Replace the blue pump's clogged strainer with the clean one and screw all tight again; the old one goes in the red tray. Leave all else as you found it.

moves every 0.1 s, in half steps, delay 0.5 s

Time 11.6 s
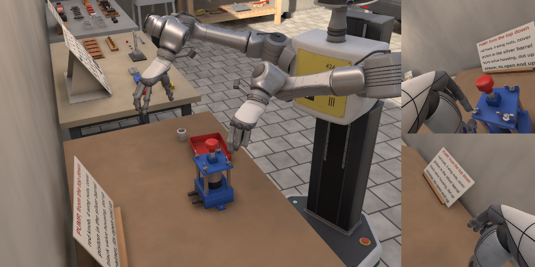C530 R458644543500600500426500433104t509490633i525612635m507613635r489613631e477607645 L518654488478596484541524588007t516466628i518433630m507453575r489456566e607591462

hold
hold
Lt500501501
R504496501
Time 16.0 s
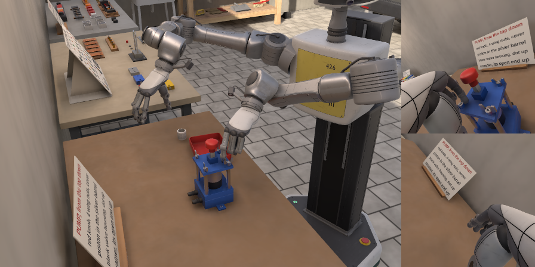C530 R456653546500600500426500433104t509490633i525612635m507613635r489613631e477611650 L514662491478596484540524588041t512489630i517411631m507453580r489456571e600595464

L520498496i497500500
L520498501i498502500
L520500504i498503500
L518498507i499504500
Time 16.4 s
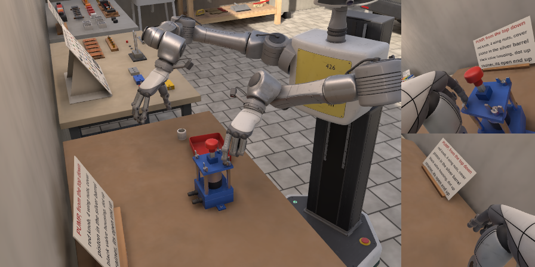C530 R456653546500600500426500433104t509490633i525612635m507613635r489613631e477611650 L516662489478596484541524588043t512489630i518407631m507453580r489456571e602595463

L513498509i499505500
L511498512i500506500
L508498515i500507500
L503498515i501507500
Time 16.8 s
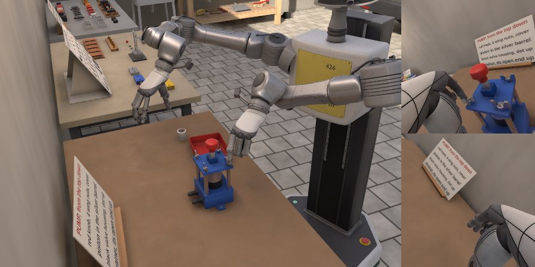C530 R456652546500600500426500433104t509490633i525612635m507613635r489613631e477611650 L519662488477596484541524588044t512489630i516404632m507453580r489456571e605595461

L500498516i501507500e488494508
L498498514
L494498513i502505499
L491498511
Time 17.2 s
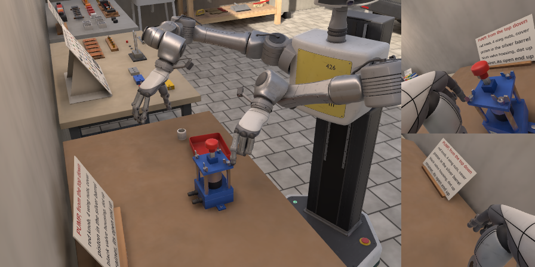C530 R456652546500600500426500433104t509490633i525612635m507613635r489613631e477611650 L521662490478596484540524588043t512489630i515406632m507453580r489456571e605595461

L491498508
L495498503
Li502500501
Li502499501
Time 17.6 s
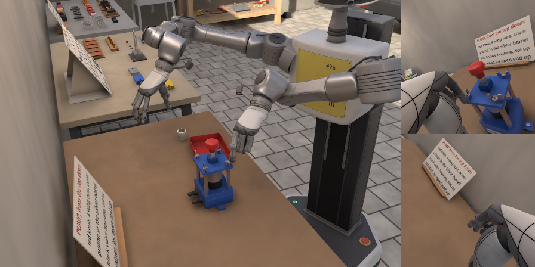C530 R456652546500600500426500433104t509490633i525612635m507613635r489613631e477611650 L521662493478596484540524588041t512489630i515411632m507453580r489456571e603594463

Li502498501
Li501498500
Li501497500
L496498502
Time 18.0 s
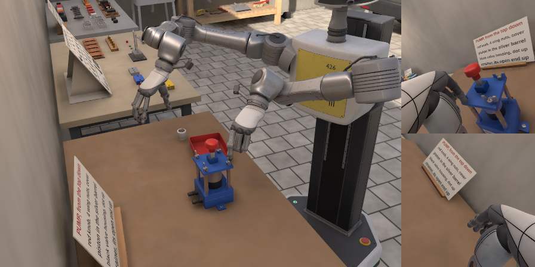C530 R456653546500600500426500433104t509490633i525612635m507613635r489613631e477611650 L519662494478596484540524588040t512489630i516413631m507453580r489456571e600594464

L492498501i500496500
L488498498
L488498495
L489498491
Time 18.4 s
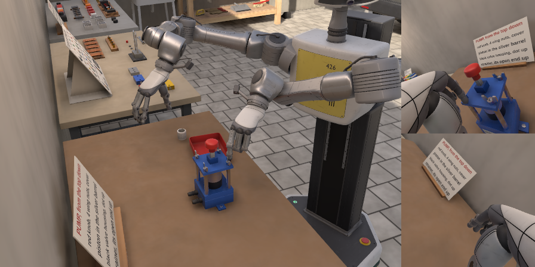C530 R456652546500600500426500433104t509490633i525612635m507613635r489613631e477611650 L519662494478596484540524588040t512489630i517412631m507453580r489456571e600594464

L492500488i500496500
L496500486i500496501
L499500486
L503500484
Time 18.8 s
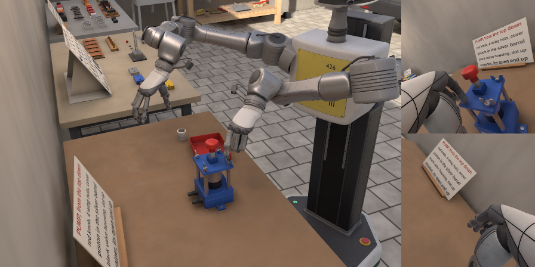C530 R456652546500600500426500433104t509490633i525612635m507613635r489613631e477611650 L516661494478596484540524588041t512489630i516411631m507453580r489456571e599595465

L507500482i500496500
L510500482
L513500485
L516500487i498496499
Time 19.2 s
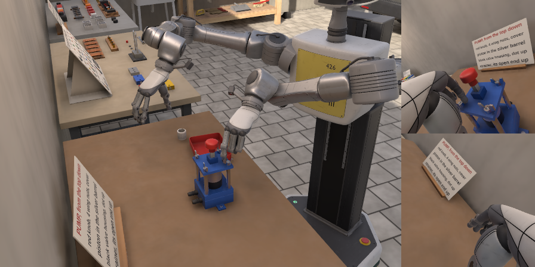C530 R456652546500600500426500433104t509490633i525612635m507613635r489613631e477611650 L514661492478596484540524588041t512489630i517410632m507453580r489456571e599595465

L518498489
L519498493i497499499e511494496
L520498498
L520498501i498502500
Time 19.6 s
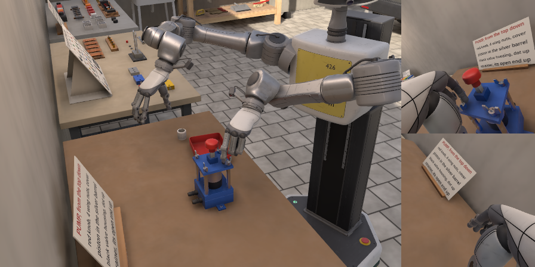C530 R456653546500600500426500433104t509490633i525612635m507613635r489613631e477611650 L515661490478596484541524588042t512489630i518409632m507453580r489456571e601596463

L519498503i499503500
L518498507i499505500
L514500512i500506500
L510498513i500507500
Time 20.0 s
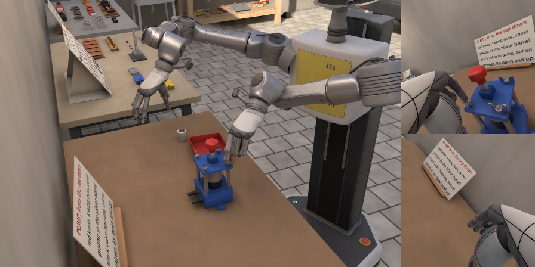C530 R456653546500600500426500433104t509490633i525612635m507613635r489613631e477611650 L518661488477596484541524588044t512489630i516405631m507453580r489456571e604595462

L507498514
L503498515i501507500
L500498516
L497498513i502506500
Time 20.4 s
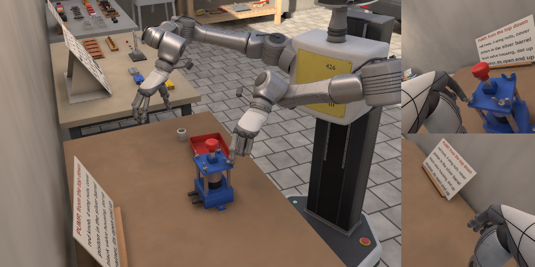C530 R456652546500600500426500433104t509490633i525612635m507613635r489613631e477611650 L521661489477596484540524588044t512489630i515405631m507453580r489456571e605594461

L494498513
L491498511
L489498507i501501500
L487498502i501500500
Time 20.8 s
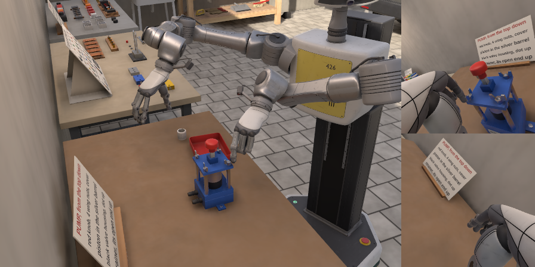C530 R456652546500600500426500433104t509490633i525612635m507613635r489613631e477611650 L521661492478596484540524588042t512489630i515408631m507453580r489456571e604594462

L486498501i501499500
L487500500
L488498495i501497500
L492498491i501497501
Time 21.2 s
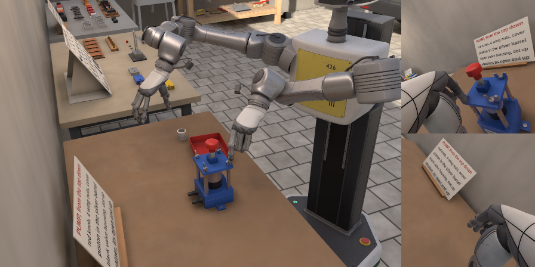C530 R456652546500600500426500433104t509490633i525612635m507613635r489613631e477611650 L519661494478596484540524588040t512489630i516412631m507453580r489456571e601594464

L493498489i501496501
L496498486i501495501
L497498485e505498497
L501498483i500494500
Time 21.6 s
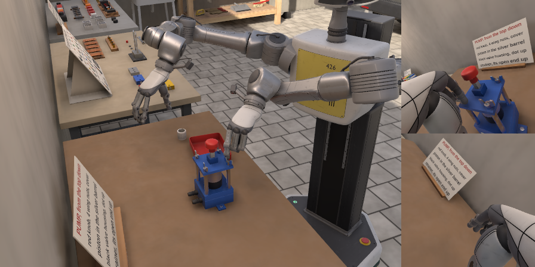C530 R456652546500600500426500433104t509490633i525612635m507613635r489613631e477611650 L516661494478596484540524588040t512489630i516413631m507453580r489456571e599595465

L507498482
L511498483
L514498486i498495499
L518500489
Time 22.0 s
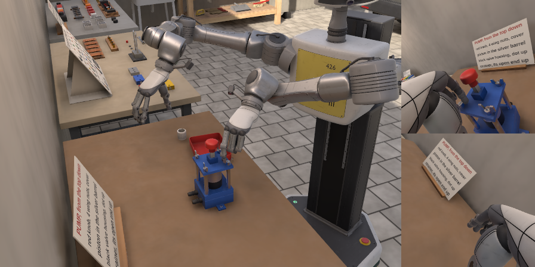C530 R456652546500600500426500433104t509490633i525612635m507613635r489613631e477611650 L514661492478596484540524588040t512489630i517412632m507453580r489456571e599595464

L519500490
L519498493
L520498498i498500500
L517498501i498502500
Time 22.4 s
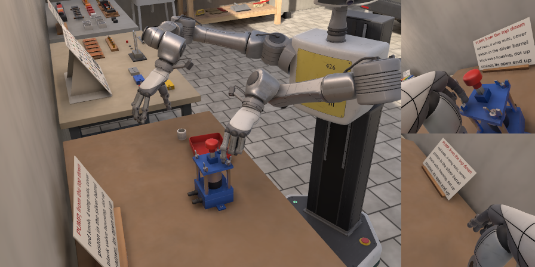C530 R456653546500600500426500433104t509490633i525612635m507613635r489613631e477611650 L515661489478596484541524588042t512489630i518409632m507453580r489456571e601595463

L513498500i500503500
L504498495i501503500
L498500490
L499498492
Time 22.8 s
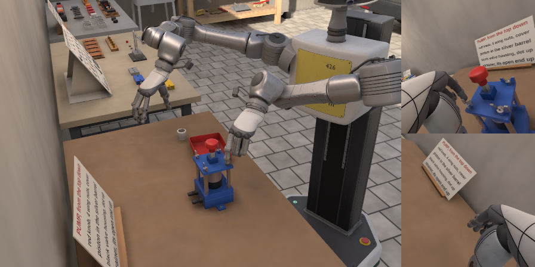C530 R456653546500600500426500433104t509490633i525612635m507613635r489613631e477611650 L518661487478596484541524588044t512489630i516405631m507453580r489456571e604595462

hold
L503498500
hold
hold
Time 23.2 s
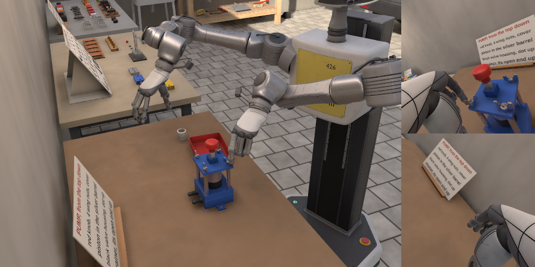C530 R456652546500600500426500433104t509490633i525612635m507613635r489613631e477611650 L519661487478596484540524588042t512489630i516408631m507453580r489456571e606595461

hold
L499494492505496494500t501497497i500504497
L496492483510492488500t502494493i500508493
L496492480512492486500t502491493i500510493e495488509
L496492480512492486500t502490496i501509496e495488509
L496494483512490486500t501492498i501509499
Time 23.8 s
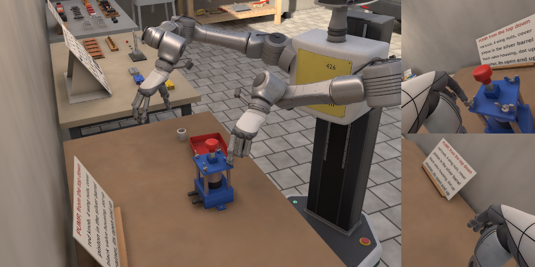C530 R456652546500600500426500433104t509490633i525612635m507613635r489613631e477611650 L519661486478596484540524588042t512489630i516409631m507453580r489456571e606595461

L496498486512490486500i501505500
L498500490512490486500t501497500i501505500
L498500493510492488500t500497500
L501500496506496492500t500501501
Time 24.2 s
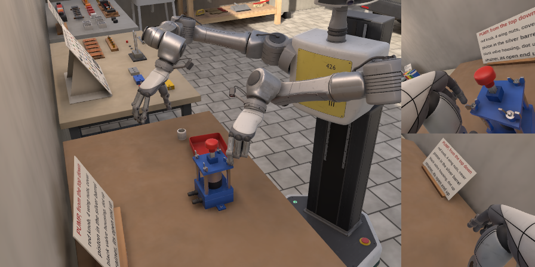C530 R456653546500600500426500433104t509490633i525612635m507613635r489613631e477611650 L518660484485598489538516591031t514482624i516417625m507453580r489456571e606593461

Lt500494499i501510497m500500499r500500499
Lt500499500i499501500m500499500r500500501
Lt500496499i500501500m500499500r500500501
Lt500499500i500499501m500500501
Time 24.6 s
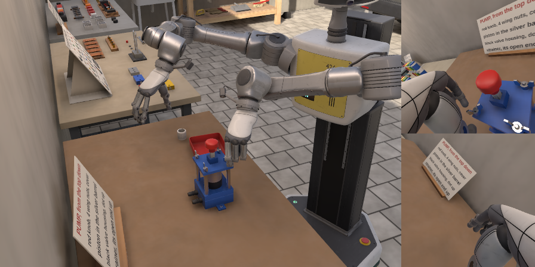C530 R456652546500600500426500433104t509490633i525612635m507613635r489613631e477611650 L517660481496600497532504595020t516475622i518426624m507453580r489456571e604592463

Lt501496500i501504500
Lt500496500
Lt501496500i500504500
Lt501496500i500504500
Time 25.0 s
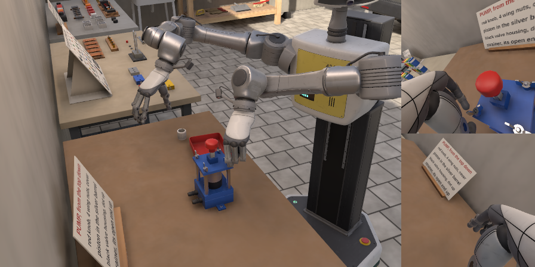C530 R456652546500600500426500433104t509490633i525612635m507613635r489613631e477611650 L517660480500600500530500595012t516471622i518432622m507453579r489456571e603592463

Lt501496500i500504500
Lt500496500i500504500
Lt500496500i500504500
Lt501496500i501505500
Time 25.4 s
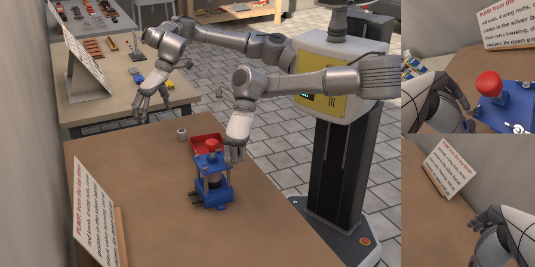C530 R456652546500600500426500433104t509490633i525612635m507613635r489613631e477611650 L517660480500600500531500595008t517468622i519434623m507453580r489456572e603592463

Lt501496500i501505500
Lt501496500i501505500
Lt500499500i499500500
Lt501494498i501507496m500500499r500500498
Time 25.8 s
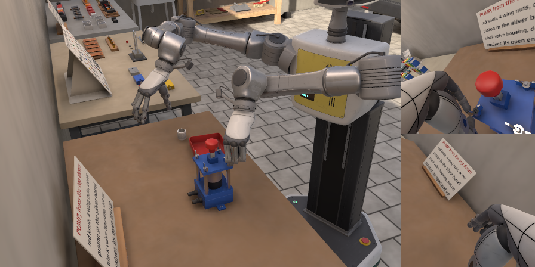C530 R456652546500600500426500433104t509490633i525612635m507613635r489613631e477611650 L517660481500600500531500595001t517463622i519438624m507453580r489456572e603592463

Lt501487494i502514491m500500496r500500497
L503498500500496500500t502481491i504519488r500500497
L503496503500484500500t502482492m500500496r500500497
L502494507500472500500t501483493m500500497r500500497
